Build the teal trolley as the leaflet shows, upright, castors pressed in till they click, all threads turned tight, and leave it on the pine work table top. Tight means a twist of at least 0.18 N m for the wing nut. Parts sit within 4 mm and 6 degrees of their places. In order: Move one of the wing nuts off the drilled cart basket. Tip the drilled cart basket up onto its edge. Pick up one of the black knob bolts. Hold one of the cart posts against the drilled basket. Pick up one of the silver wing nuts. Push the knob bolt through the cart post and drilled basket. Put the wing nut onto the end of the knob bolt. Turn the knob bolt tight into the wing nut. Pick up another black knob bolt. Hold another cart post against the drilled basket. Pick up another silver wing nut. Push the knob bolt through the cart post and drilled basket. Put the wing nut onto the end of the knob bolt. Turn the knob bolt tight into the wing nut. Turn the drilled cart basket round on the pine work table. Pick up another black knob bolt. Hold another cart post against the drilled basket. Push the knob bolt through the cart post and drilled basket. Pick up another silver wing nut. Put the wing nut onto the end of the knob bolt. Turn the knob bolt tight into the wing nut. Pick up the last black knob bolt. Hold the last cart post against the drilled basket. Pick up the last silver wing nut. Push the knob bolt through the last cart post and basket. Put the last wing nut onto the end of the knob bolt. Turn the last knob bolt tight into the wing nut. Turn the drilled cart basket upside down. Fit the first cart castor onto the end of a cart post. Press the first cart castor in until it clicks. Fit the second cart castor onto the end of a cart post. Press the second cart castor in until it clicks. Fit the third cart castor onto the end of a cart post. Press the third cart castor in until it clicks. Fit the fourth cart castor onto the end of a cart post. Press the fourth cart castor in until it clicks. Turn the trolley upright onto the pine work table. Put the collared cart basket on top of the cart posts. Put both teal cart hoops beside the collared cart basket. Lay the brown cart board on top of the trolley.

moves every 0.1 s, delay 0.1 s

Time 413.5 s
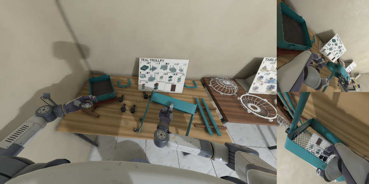C550 R553626327534452580519588545028t515525624i524568625m506569625r490540566l478539560e604616256 L431615324600499492493466406035t515478625i524429625m506428626r490460566l479461560e372596224 E505549

Rt500504500i500496500m500495500
Rt500503500i500496500m500495500
Rt500503500i500496500m500495500
Rt500503500i500496500m500495500
Rt500503500i500495500m500495500
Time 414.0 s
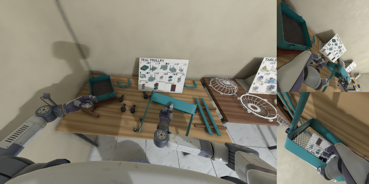C550 R553626327534452580519588545014t515531624i524561625m506560625r490540566l478539560e604616256 L431615324600499492493466406035t515478625i524429625m506428626r490460566l479461560e372596224 E505549

Rt500503500i500495500m500495500
Rt500503500i500495500m500495500
Rt499498500i500495500m500495500
Ri500495500m500499499
Rt500503499i499498499m500497498
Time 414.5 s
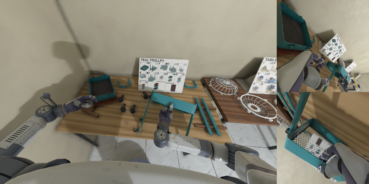C550 R553627327534452581519588545006t515533624i524554626m507554626r490540566l478539560e604616256 L431615324600499492493466406035t515478625i524429625m506428626r490460566l479461560e372596224 E505549

Rt502516496i498494497m499493496r500500498l501501498
Rt503528489i497489494m499487493r500500497l501500497
Rt504531484i496485492m498484490r500500497l501500497
Rt504529485r500500497l501500497
Ri498484492m496483490r500500497
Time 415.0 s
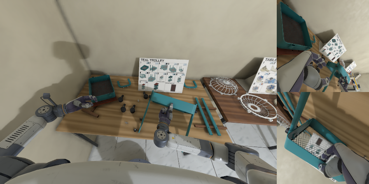C550 R553627327534452580519588545000t516540622i522552624m508552625r490540563l479539557e604616256 L431615324600499492493466406035t515478625i524429625m506428626r490460566l479461560e372596224 E505549

Rr500500497l500500498
Rm498483491r500500497l500500498 L499500500
Ri499484493l500500498
Rt503529485m498483490r500501497l500501498
R501499501499500500500
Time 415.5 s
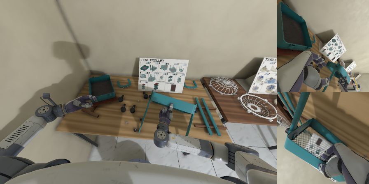C550 R553627327534452581519588544000t516540623i522552624m506552625r490540559l479539554e604616256 L431615324600499492493466406035t515478625i524429625m506428626r490460566l479461560e372596224 E505549

R502496504497500501500i496486493l500501498
R504493509494500503500
R507490515491500504500r499501499l500501499
R508488520488500505500
R509488523486500506500i499485493r500502499
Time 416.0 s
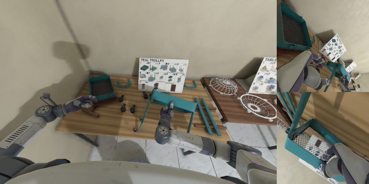C550 R554625330536461585515592536000t515540623i520552625m506552625r490541557l478541551e606614257 L431615324600499492493466406035t515478625i524429625m506428626r490460566l479461560e372596224 E505549

R510488525486500507500
R510489525486500507500
R508489522487500506500i502483492
R506486517490500505500
R500481512494499503500
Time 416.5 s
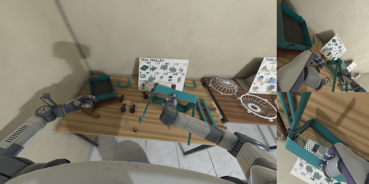C550 R560620343539489591504599510000t514541622i519553625m506552625r490543556l478541551e608608264 L431615324600499492493466406035t515478625i524429625m506428626r490460566l479461560e372596223 E505549

R492476508497499501500t502528485i497485492
R484474506
R477474505500499500500
R472474506499499501500
R471474507499499501500t503526486i499483492m499481488
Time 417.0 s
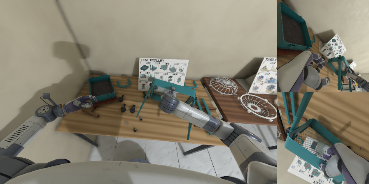C550 R554610348538497592501600503000t515542622i520553625m506553625r490543556l478541551e603606273 L431615324600499492493466406035t515478625i524429625m506428626r490460566l479461560e372596223 E505549

R470475507
R469476506500498500500
R467477507499498500500t500527486i494486494m499483490
R465478507499499500500
R464478507499498501500i493489495m499481489
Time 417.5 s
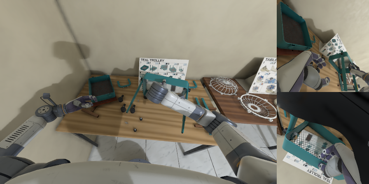C550 R537597352536499593500600501000t516541622i528551624m506553625r490543556l478541551e587603287 L431615324600499492493466406035t515478625i524429625m506428626r490460566l479461560e372596223 E505549

R463478508499498501500
R463478508499498501500i494486493m498480487e474471527
R464478507499498501500e481457530
R465478508499498500500t502525487i495482492e479459525
R465479508498498500500e475462520
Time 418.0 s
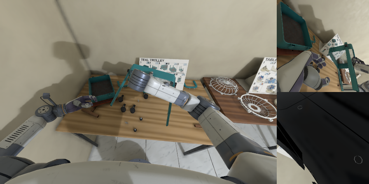C550 R517586356533502594499600498000t516542622i525554625m506553625r490543556l478541551e571590301 L431615324600499492493466406035t515478625i524429625m506428626r490460566l479461560e372596223 E505549

R464478507498498501500t500526487m498482490e474462517
R464477507499498501500t499527486i491485493e474461514
R466479507499498501500e475460511
R469480507499498501500t502527486i492488494m497479487e477462508
R475484505499498500500e480468505
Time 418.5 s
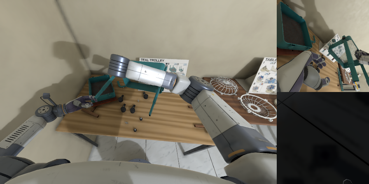C550 R496574361530505595498600495000t516541622i528551625m508554626r490543556l478541551e554565310 L431615324600499492493466406035t515478625i524429625m506428626r490460566l479461560e372596223 E505549

R483489503i493486493e488479502
R491493501i495483492e492487501
R497496500t502525487i496481491m498481488
hold
Rm498485490
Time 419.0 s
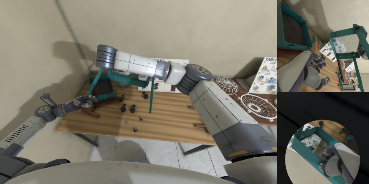C550 R489570363528506596498600494000t519541622i528555626m506550624r490543556l478541551e550559311 L431615324600499492493466406035t515478625i524429625m506428626r490460566l479461560e372596223 E505549

R501498499500500500500
Rt500527486i491485492m497481488 L502502499499501501500t500497499m500502499
Ri492486493m496478486 L506506500498502503500t500491498i500503499m500505498r500500499l500500499
R500498499500500500500 L511511500496503505500t500497499i500501500m500502499r499500500l500499500
L519518500494505508500t500493499i500503500m500503500r500500498l500500499
